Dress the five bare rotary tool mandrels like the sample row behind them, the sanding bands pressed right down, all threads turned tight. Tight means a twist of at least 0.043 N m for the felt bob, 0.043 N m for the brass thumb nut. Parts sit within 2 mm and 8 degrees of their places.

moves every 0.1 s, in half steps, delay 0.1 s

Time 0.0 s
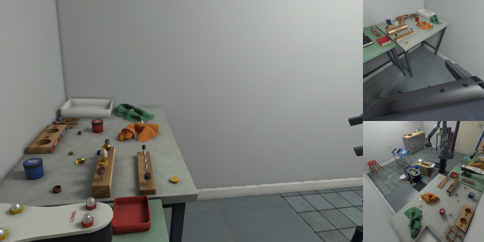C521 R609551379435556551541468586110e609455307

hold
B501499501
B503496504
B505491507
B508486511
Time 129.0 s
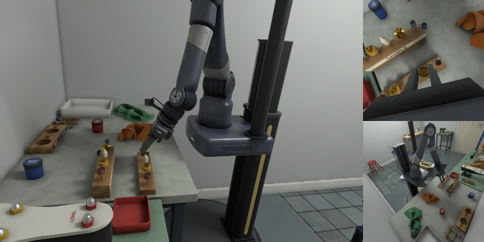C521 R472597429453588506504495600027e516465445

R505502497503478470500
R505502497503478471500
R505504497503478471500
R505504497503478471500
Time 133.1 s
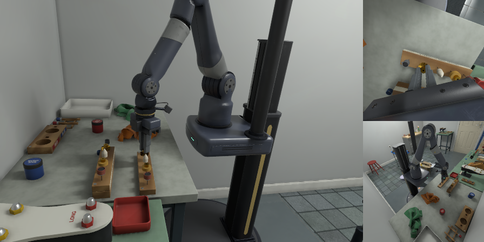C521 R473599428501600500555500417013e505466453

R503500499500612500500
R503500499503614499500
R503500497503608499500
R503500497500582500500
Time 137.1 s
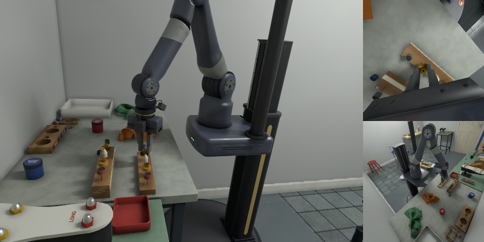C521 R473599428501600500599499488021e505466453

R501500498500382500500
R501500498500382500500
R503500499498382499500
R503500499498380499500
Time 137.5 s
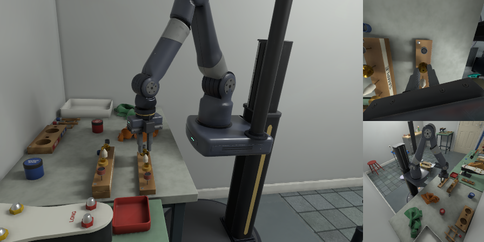C521 R473599428501600501571499570021e505466453

R503500499497382501500
R503500499499398502487
R503500499500482500500
R503500499500570500500
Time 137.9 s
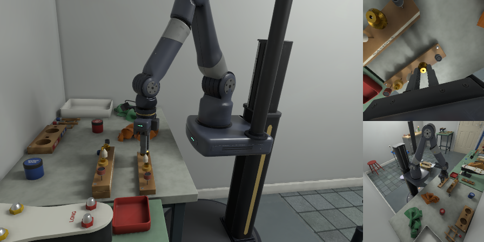C521 R473599428500600500504500600015e506466453

R503500499502612501500
R503500499502620501500
R503500499502620501500
R503500499502618501504
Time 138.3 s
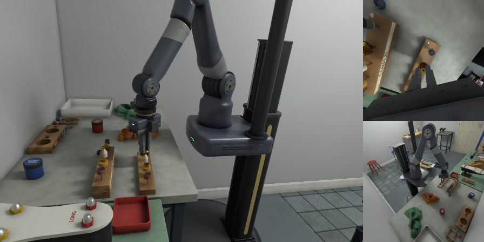C521 R473599428500600500575500566014e505466453

R503500499502618501500
R503500499502618501500
R503500499500620500500
R504500499500618500500
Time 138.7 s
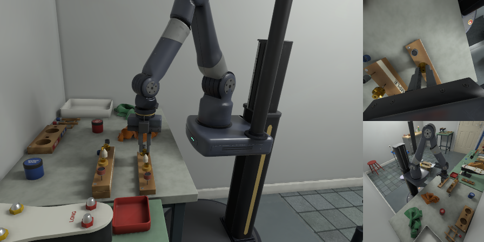C521 R473599428500600500598500482014e505466453

R504500499502618501500
R504500499503618499500
R504500499500620500500
R504500499502618501500
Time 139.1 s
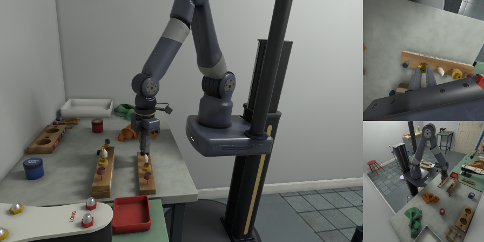C521 R473599428501600500547499412014e505466453

R504500499503616499500
R505500497500618500500
R505500497500620500500
R505500497502620501500
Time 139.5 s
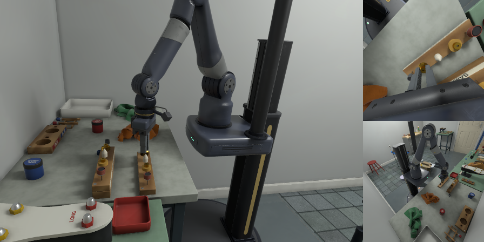C521 R473599428500600499462499408014e505466453

R503500497502620501500
R503500497500618500500
R503500497500620500500
R503500497500618500500
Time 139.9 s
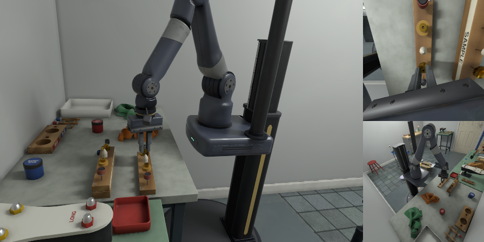C521 R473599428500600499404500473014e505466453

R503500497500616500500
R503500497500612500500
R503500497500570500500
R503500497500526500500
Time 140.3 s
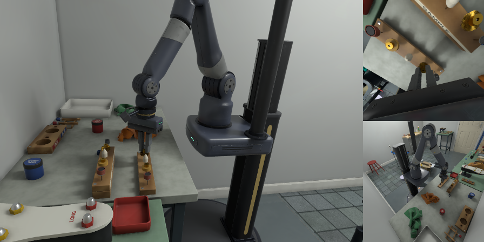C521 R473599428500600499415500552014e505466453

hold
hold
R503500497500448500510
R503500497500400500507
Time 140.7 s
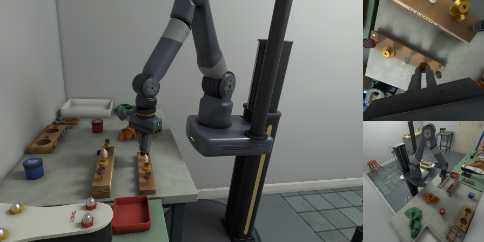C521 R473599428500600499415500552015e505466453

R503500499498382499500
R503500499498382499500
R503500499500382500500
R501500498500380500500
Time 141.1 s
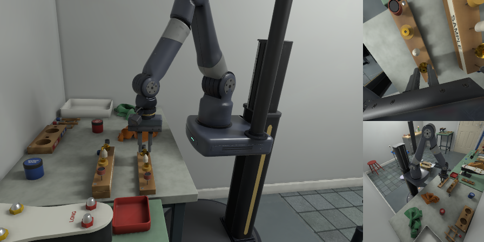C521 R473599428500600499406500467021e505466453

R503500499498382499500
R503500499498382499500
R503500499498382499500
R503500499500382500500
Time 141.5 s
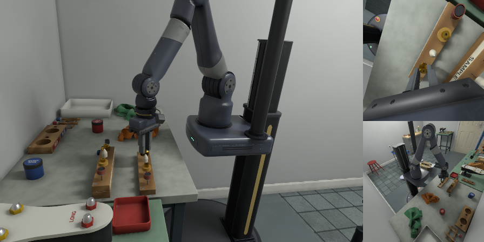C521 R473599428501600499467500406021e505466453

R503500499500384500500
R503500499498380499500
R503502499498380499500
R503502499500380500500
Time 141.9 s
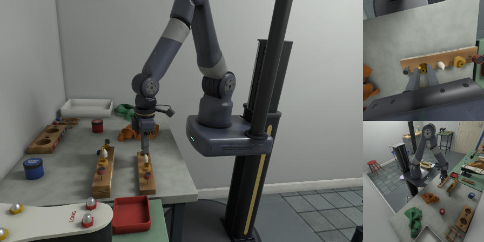C521 R473599428501600500542499409021e505466453

R503500499500382500500
R503500499498380499500
R502500501498380499500
R502500501500382500500
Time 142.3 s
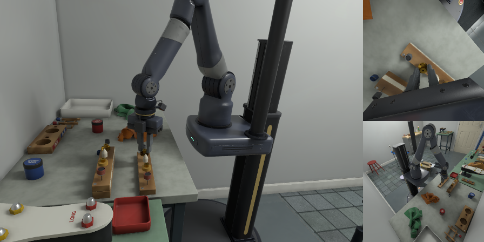C521 R473599428501600500599499488021e505466453

R503500499500382500500
R501500496498382499500
R501500498498382499500
R503500499497382501500
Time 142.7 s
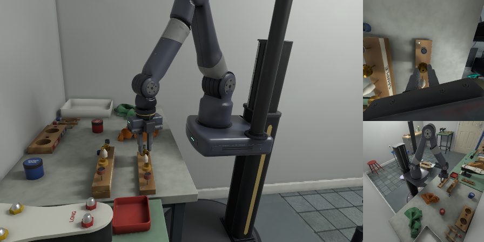C521 R473599428501600500571499571021e505466453

R503500499497384501500
R503500499500400500488
R503500499500480500500
R503500499502568501500
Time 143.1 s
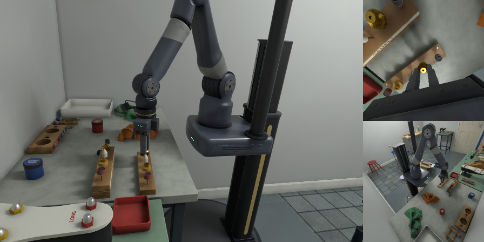C521 R473599428500600500504500600017e505466453

R503500499502612501500
R503500499502618501500
R503500499502618501500
R503500499502620501500
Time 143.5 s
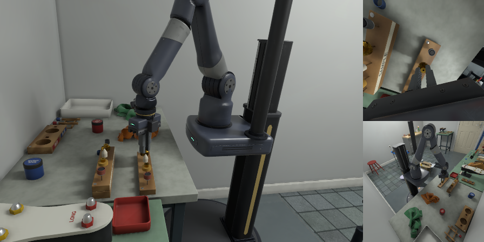C521 R473599428500600500575499566014e505466453

R503500499502618501500
R504500499502618501500
R504500499502618501500
R504500499500618500500
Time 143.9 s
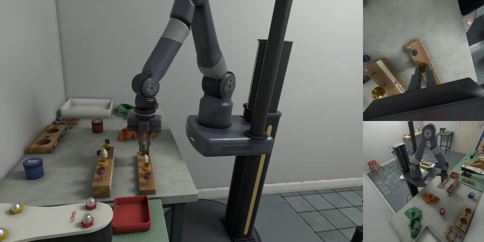C521 R473599428500600500600500493014e505466453

R504500499500620500500
R504500499503618499500
R504500499503618499500
R503500499500618500500
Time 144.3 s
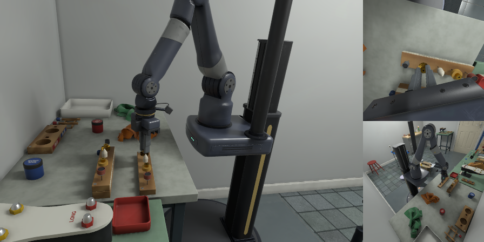C521 R473599428501600500548500412013e505466453

R503500499500616500500
R503500499502618501500
R503500499502620501500
R503500499502618501500
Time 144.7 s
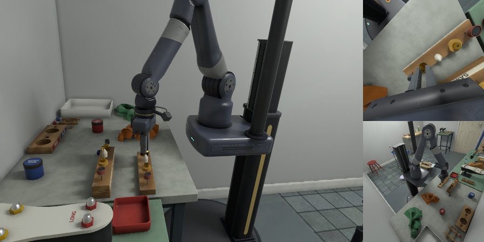C521 R473599428501600499462500408013e505466453

R503500499502620501500
R503500499502618501500
R503500499502620501500
R503500499502616501500
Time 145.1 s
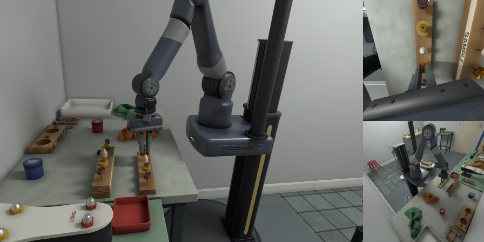C521 R473599428501600499404500473013e505466453

R503500499502618501500
R503500499502610501500
R503500499502568501500
R503500499500524500500
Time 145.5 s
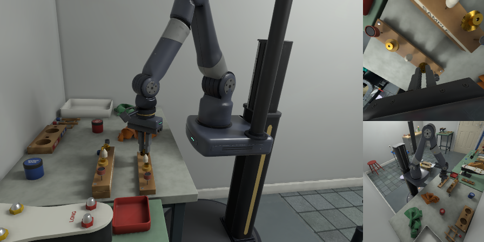C521 R473599428500600500414500551013e505466453

hold
hold
R503500499500452500510
R503500499500404500508
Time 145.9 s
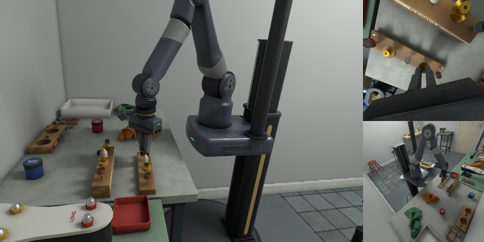C521 R473599428500600499414500551013e505466453

R503500499500386500500
R503500497498386499500
R503500497498388499500
R503500499498386499500
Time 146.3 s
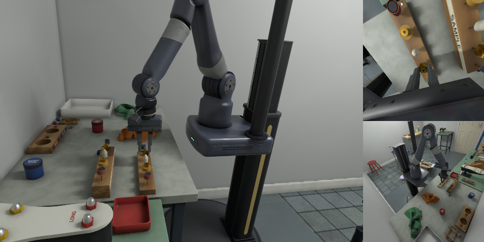C521 R473599428501600499405500470021e505466453

R503500499500386500500
R503502499500386500500
R503502499498384499500
R502500501498386499500
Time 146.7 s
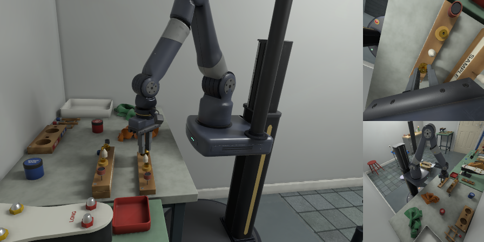C521 R473599428501600500461500408021e505466453

R502500501498384499500
R503500499500384500500
R503500499500386500500
R503500499498386499500
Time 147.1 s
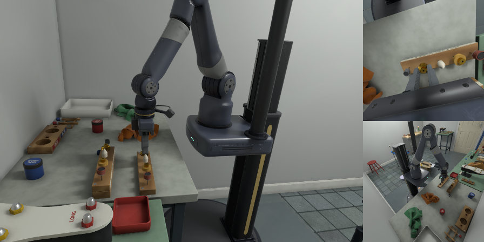C521 R473599428501600500545500411021e505466453

R503500499498386499500
R503500499500386500500
R503500499500384500500
R503500499498386499500
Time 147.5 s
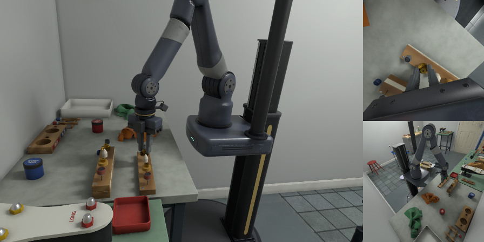C521 R473599428501600500594499466021e505466453

R503500499498386499500
R503500499497402501487
R503500499499484502500
R503500499502568501500
